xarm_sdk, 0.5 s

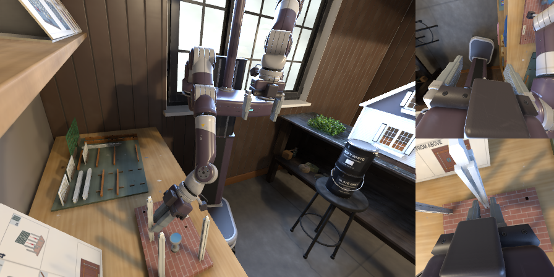R 577 -331 929, 23 -67 -70, -95 -32 0, 25. L 415 1 1243, 0 0 -100, 0 -100 0, 94. Base. Camera 980 -281 1448, -87 17 -46, 14 98 11
right.set_servo_cartesian([576.5, -330.8, 929.5, 179.9, -45.2, -71.2])
right.set_gripper_position(227)
left.set_servo_cartesian([414.8, 0.7, 1243.3, -179.9, 0.1, 0.0])
left.set_gripper_position(850)
base.move(0.0, 0.0, 0.0)

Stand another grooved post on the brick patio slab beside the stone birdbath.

right.set_servo_cartesian([544.6, -320.4, 965.8, 181.9, -40.0, -78.2])
right.set_gripper_position(254)
left.set_servo_cartesian([414.3, 1.4, 1243.4, -179.9, 0.1, 0.0])
base.move(0.0, -0.1, 0.0)
